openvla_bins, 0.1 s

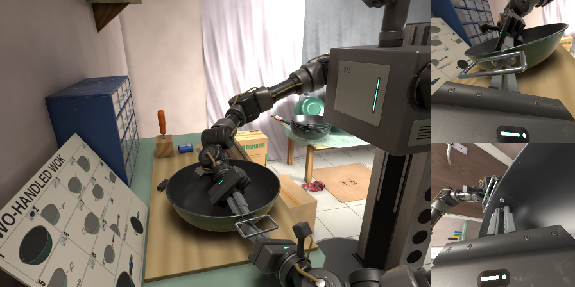R 69 176 644, 36 61 -71, -65 70 27, 7. L 77 198 618, -51 -31 80, 77 24 59, 7. Base. Camera 475, -5 -93 -36

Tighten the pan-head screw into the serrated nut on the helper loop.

128 128 128 142 153 99 0 128 128 128 128 128 128 0 128 128 128
